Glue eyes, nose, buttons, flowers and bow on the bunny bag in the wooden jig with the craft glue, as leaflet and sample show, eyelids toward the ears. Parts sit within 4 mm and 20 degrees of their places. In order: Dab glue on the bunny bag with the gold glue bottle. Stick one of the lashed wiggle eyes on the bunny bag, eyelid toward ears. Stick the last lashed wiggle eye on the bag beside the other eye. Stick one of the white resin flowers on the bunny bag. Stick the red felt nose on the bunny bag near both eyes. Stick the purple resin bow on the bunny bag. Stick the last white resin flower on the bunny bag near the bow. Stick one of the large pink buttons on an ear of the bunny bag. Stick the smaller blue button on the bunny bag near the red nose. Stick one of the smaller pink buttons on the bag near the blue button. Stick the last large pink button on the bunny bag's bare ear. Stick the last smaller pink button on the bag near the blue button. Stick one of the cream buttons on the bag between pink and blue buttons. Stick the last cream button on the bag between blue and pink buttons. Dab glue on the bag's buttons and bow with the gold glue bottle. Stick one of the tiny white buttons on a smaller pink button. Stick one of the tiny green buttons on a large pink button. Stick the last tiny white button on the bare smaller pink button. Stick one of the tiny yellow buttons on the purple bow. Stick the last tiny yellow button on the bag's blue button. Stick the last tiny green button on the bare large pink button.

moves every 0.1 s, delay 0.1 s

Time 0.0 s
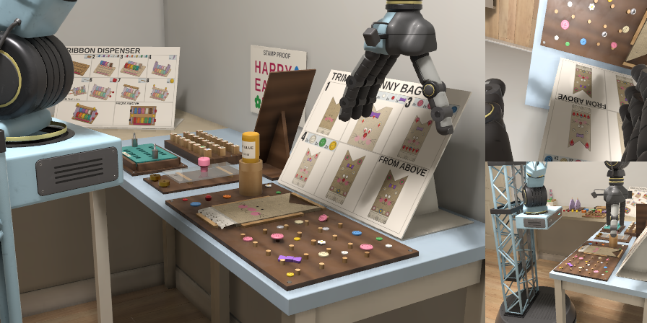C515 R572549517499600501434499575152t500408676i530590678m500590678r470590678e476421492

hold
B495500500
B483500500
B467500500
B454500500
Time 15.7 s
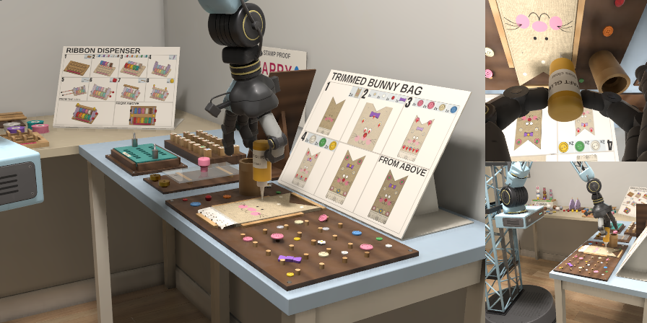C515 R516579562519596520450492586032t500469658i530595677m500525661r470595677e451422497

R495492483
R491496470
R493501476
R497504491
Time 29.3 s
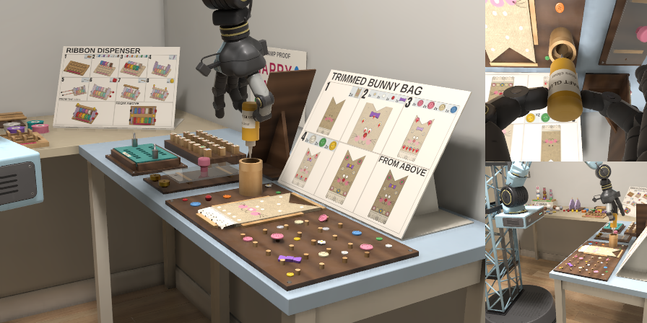C515 R510566584518596519450492586032t500469658i530595677m500524660r470595677e446421505

R499515499
hold
hold
R500500499
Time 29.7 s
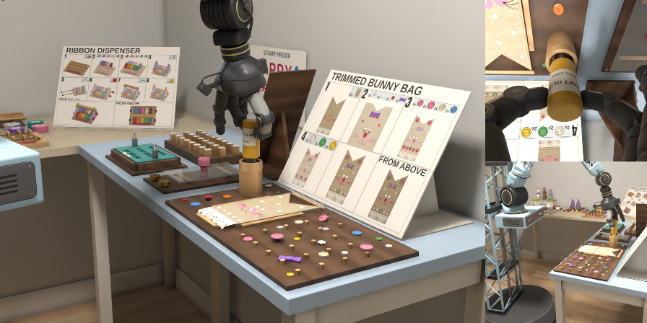C515 R510571584519596520450492586032t500469658i530595677m500524660r470595677e447422506

hold
hold
hold
R499501498
R499502498
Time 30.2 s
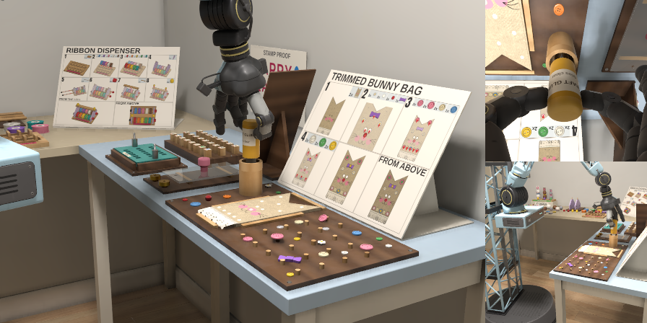C515 R510571584519596520450492586032t500469658i530595677m500524660r470595677e447422507

R500504499
R500505500
R500505500
R500504500
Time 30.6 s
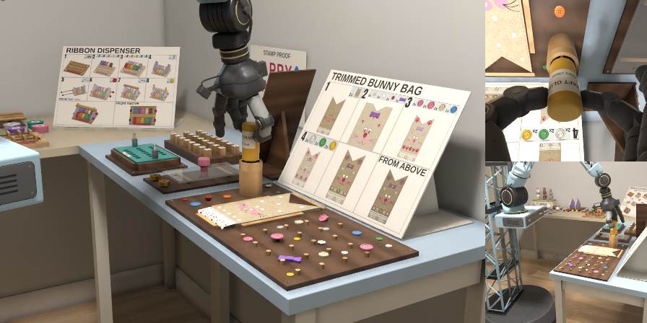C515 R510573583519596520450492586032t500469658i530595677m500524660r470595677e448423507

R500504500
R500505500
R499505500
R499505500
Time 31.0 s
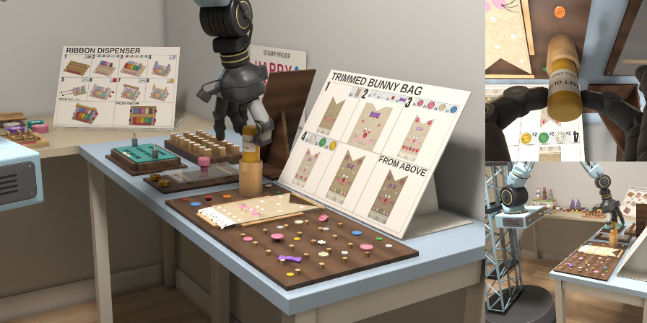C515 R510575583519596520450492586032t500469658i530595677m500524660r470595677e449424508

R500505500
R500505500
R500505500
R500503500
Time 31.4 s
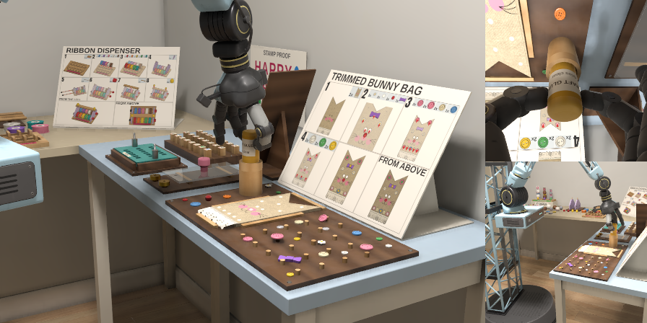C515 R510578583519596520450492586032t500469658i530595677m500524660r470595677e450425509

hold
hold
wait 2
R500501500t500504499m500494498
Rt500500499m500499500
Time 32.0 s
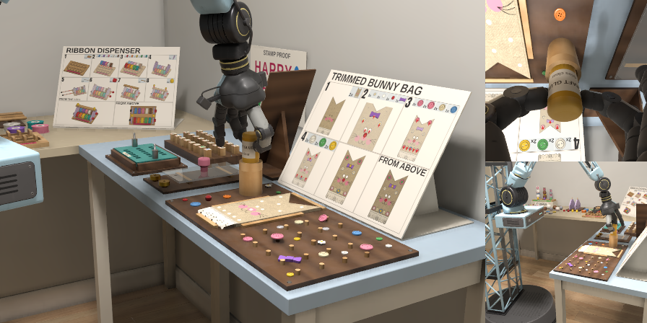C515 R510579583519596520450492586032t500469658i530595677m500524660r470595677e450425510

Rt500499500m500501500
R500499499t500499500
R500496499t500499500
R500491500t500498500m500501500
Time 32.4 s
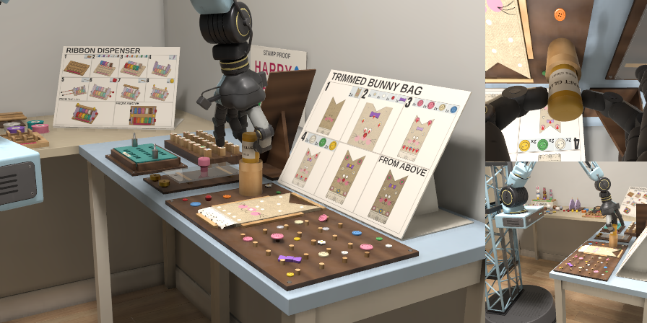C515 R510578583519596520450492586036t500468658i530595677m500526661r470595677e450425509

R500484500t500495500i500502499m500505499r500502499
R500479500t500493502i500516491m500510499r500516491
R500478500t500495502i500517491m500508500r500517491
R501480500t500499500i500516490m500504500r500516490
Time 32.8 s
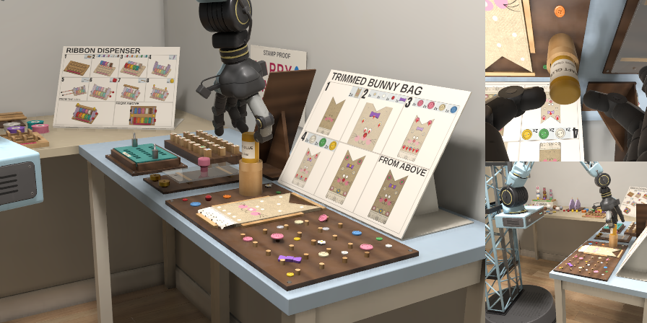C515 R510570583519596520450492586049t500462659i530606670m500534660r470606670e446422506

R500487500i500516489r500516489
Ri500513490r500513490
Rt500501499
Ri500504497r500504497
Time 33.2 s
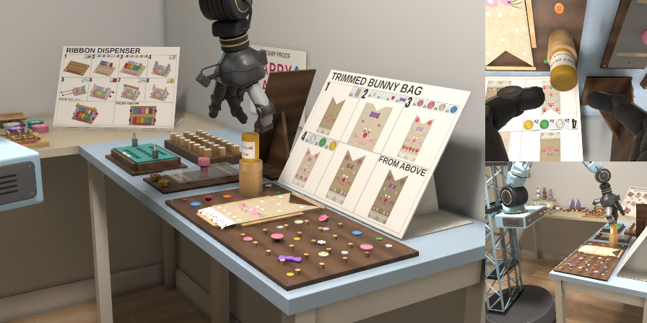C515 R510567583519596520450492586049t500463658i530622660m500535660r470622660e445421504

R501500498500502501500t500501500m500498500
R502500488499513502500t500505500m500495500
R503500475497527504500t500508500m500491500
R503499464496539506500t500510500m500489500r500501499
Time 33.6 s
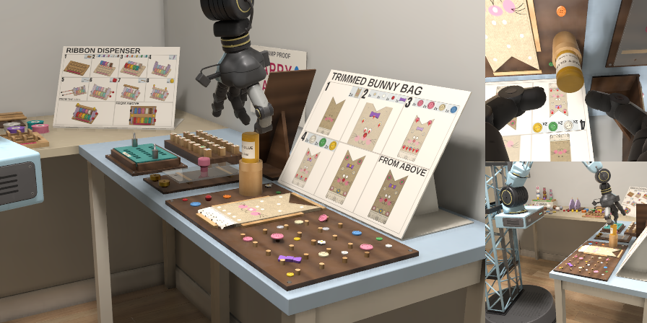C515 R511567578519597515468492594040t500467658i530624657m500530660r470624657e442420506

R505500457496547507500t500510500m500488500
R508503452497551508500t500510500m500495500
R508507450499552509500m500495500
R510516449500548509500t500497499m500498499r500499501
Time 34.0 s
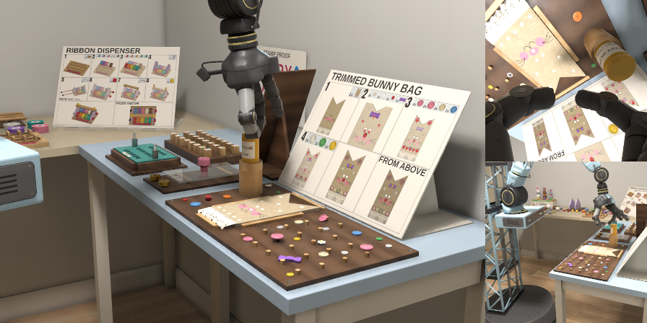C515 R513568559512599500538495592020t500477658i530624657m500521660r470625657e439419508

R512525450501542507500t500499498i500495504m500493497r500495504
R514534455501533505500t500499500i500501500m500498500r500501500
R514540460501524504500t500501500m500501501r500501499
R515544463502519503500t500503499i500501500m500498499r500501500
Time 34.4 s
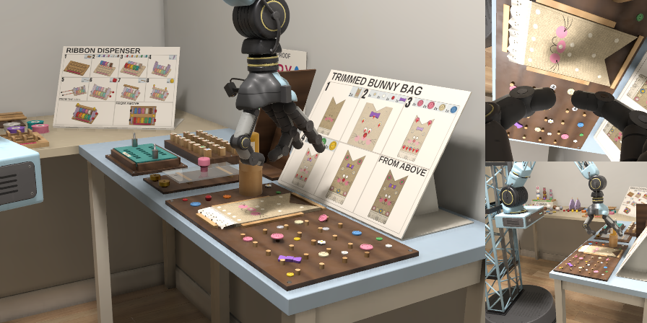C515 R519581540503600498579499562018t500476658i530623658m500517659r470624658e449424508

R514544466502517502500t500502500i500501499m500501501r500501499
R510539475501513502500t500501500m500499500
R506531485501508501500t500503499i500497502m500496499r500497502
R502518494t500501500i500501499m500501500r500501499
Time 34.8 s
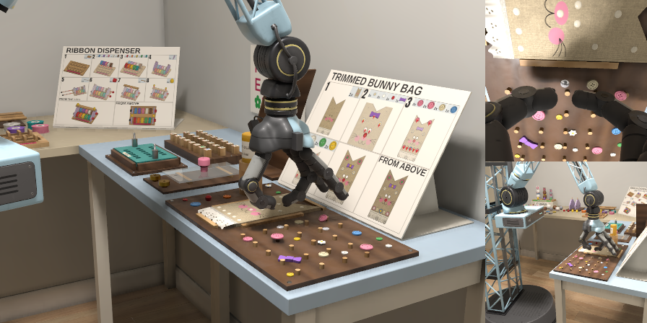C515 R523598529499600500589501545015t500478657i530623658m500516659r470623658e463433507

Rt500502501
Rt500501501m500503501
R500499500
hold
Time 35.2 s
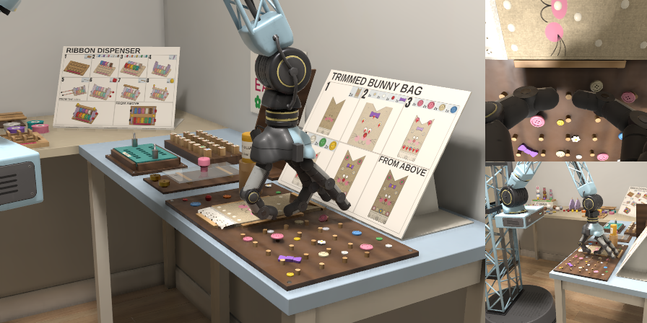C515 R523600529500600500589500545015t500479658i530624657m500518660r470624657e464434507

hold
R500496500
R500491500500499500500
R499485500499490499500
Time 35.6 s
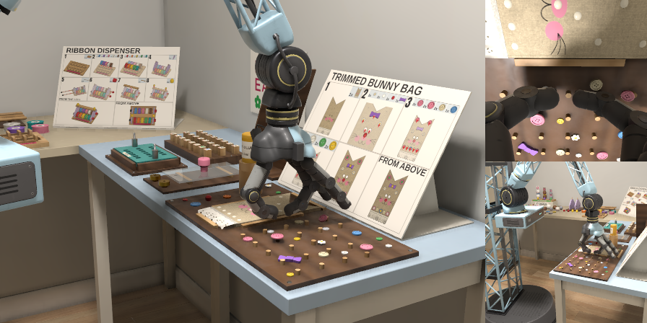C515 R523598528500600501589500545015t500480658i530624657m500518660r470624657e463433507

R498483499499479499500
R497487498498467499500
R497494496498458498500
R496499497498454497500
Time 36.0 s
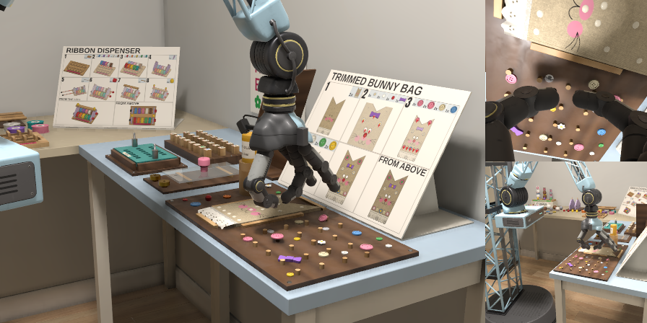C515 R522593528502600499561500579015t500480658i530624657m500518660r470625657e460429502

R496500497499453497500
R496500497499453497500
R496500496500454497500
R495500496501454497500
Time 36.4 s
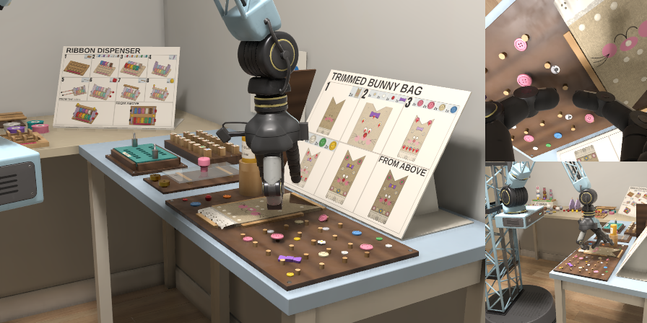C515 R521593526507600501496499600015t500480658i530624657m500518660r470625657e460428493

R496499496501454497500
R497500496502456498500
R497500497502458498500
R497502496503459498500
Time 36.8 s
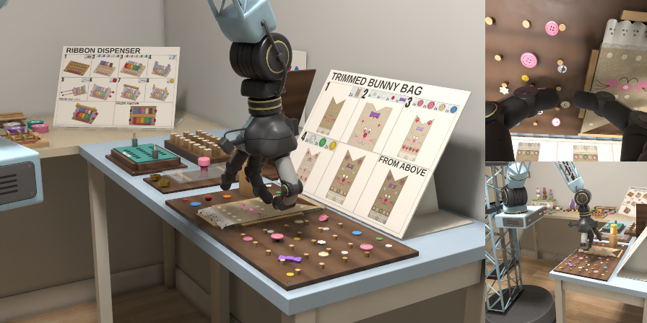C515 R519593524508599508436499577015t500480658i530624657m500518660r470625657e463429478

R497503497503460498500
R498507497503465499500
R499513497502474500500
R499515499501485500500
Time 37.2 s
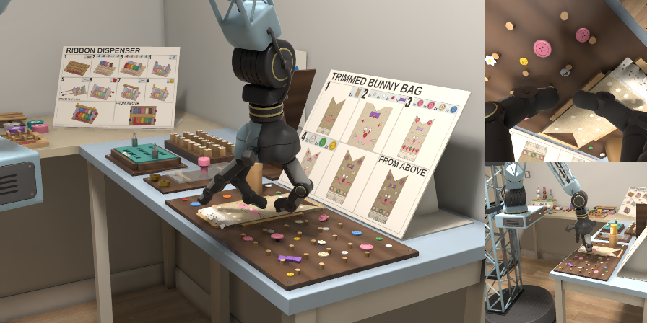C515 R518596523504599515407498536015t500480658i530624657m500518660r470625657e469435463

R499509500501494500500
hold
R500499499500500500500
hold
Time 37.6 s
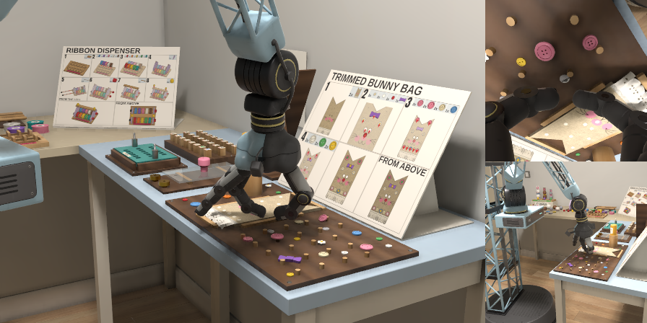C515 R518598523503599515405498531015t500480658i530624657m500518660r470625657e471437461

R500501500500499500500
R500503500500496500500
R500505500500494500500
R500506500500493500500
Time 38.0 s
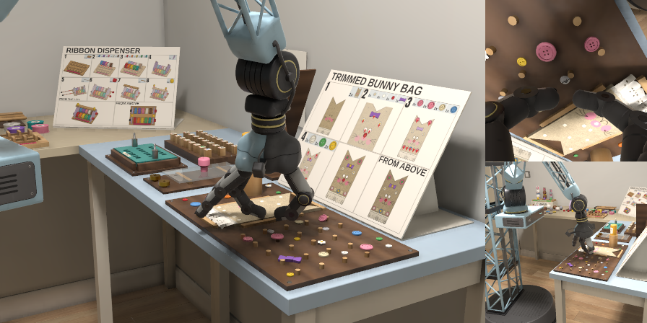C515 R518599523502599515403498526015t500480658i530624657m500518660r470625657e472438460

R500506500
R501505500
R500504500
R500504500
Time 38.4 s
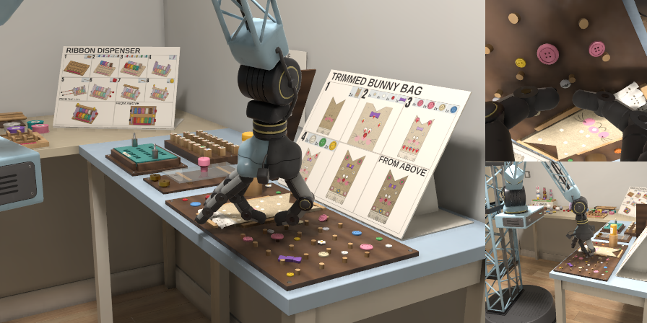C515 R518601523502599515402498522015t500480658i530624657m500518660r470625657e474440460

R500504500
R500503500
R500502500
R499502500
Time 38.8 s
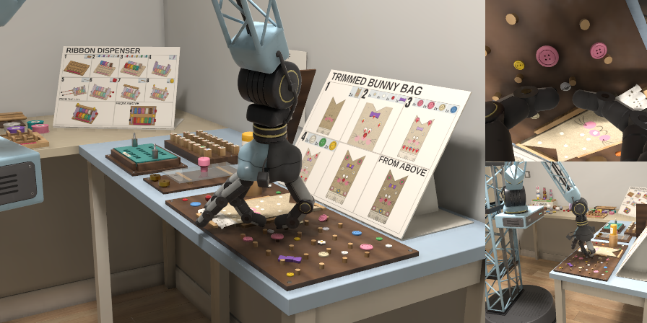C515 R518603523502599516403498522015t500480658i530624657m500518660r470625657e475440460

hold
R500501500
R500501500
R500502500
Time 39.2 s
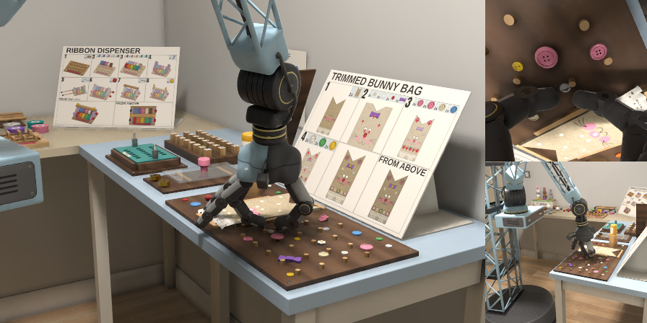C515 R518603523502599516403498522015t500480658i530624657m500518660r470625657e475441461

R500502500
hold
R500501500
R500501500
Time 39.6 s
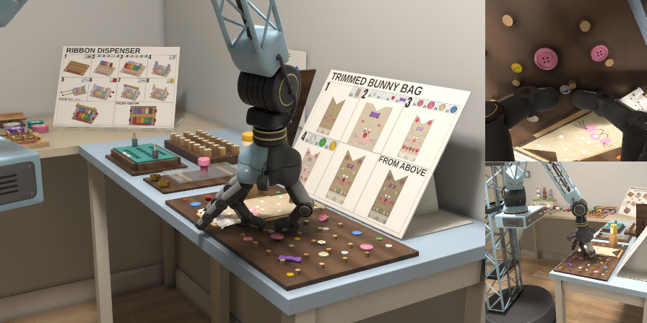C515 R518604523502599515403498522015t500480658i530624657m500518660r470625657e476441461

R500502500
R500502500
hold
R500500500
hold
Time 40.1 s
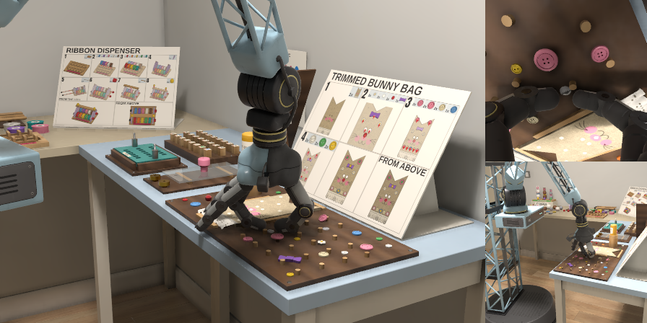C515 R518605523502599515403498522015t500480658i530624657m500518660r470625657e476441461

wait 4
R499500500
hold
R499501500
hold
hold
Rt500502500m500499500
Rt500505500m500496500
hold
Rm500495500
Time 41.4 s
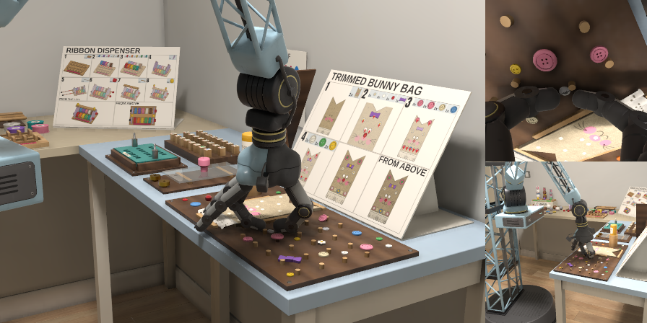C515 R518605523502599515403498522010t500483657i530624657m500516660r470625657e476441461

Rt500503500m500496500
Rt500499500m500499500
Ri500497503m500499499r500497503
Ri500495504r500495504
